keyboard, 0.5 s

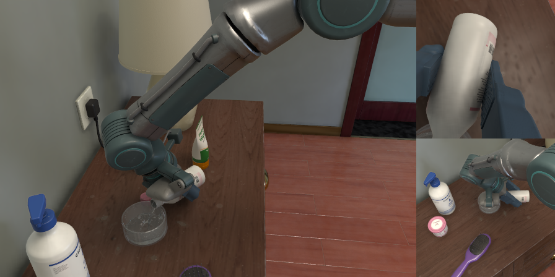R -46 546 602, 37 83 41, 74 1 -68, 45. Camera 1391, -1 56 83, 100 2 0

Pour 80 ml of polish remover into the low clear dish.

> d1 r2 w1 i1 l1 x2
